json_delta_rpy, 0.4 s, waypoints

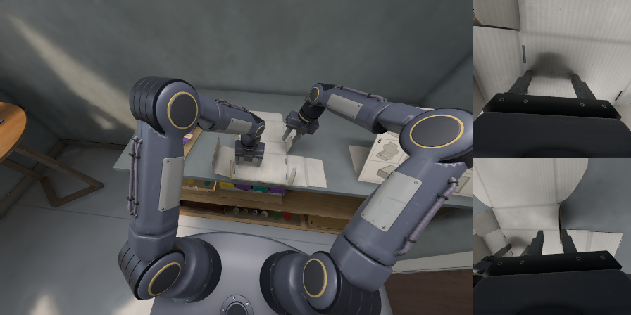R 558 -154 86, 2 24 -97, -2 -97 -24, 34. L 461 10 15, 1 0 -100, -1 -100 0, 82. Base. Head 7 54. Camera 40 8 637, 58 7 -81, 12 -99 0

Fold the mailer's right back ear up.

{"right": {"position": {"x": 1.5, "y": 49.6, "z": -40.6}, "rotation": {"roll": 9.1, "pitch": 0.4, "yaw": 0.4}, "grip": 0.32}, "left": {"position": {"x": -0.1, "y": 0.1, "z": -12.7}, "rotation": {"roll": 0.0, "pitch": 0.4, "yaw": -0.1}}, "base": {"forward": 0.0, "left": 0.1, "turn_left": 0.1}, "head": {"pan": 0.1, "tilt": 0.0}}
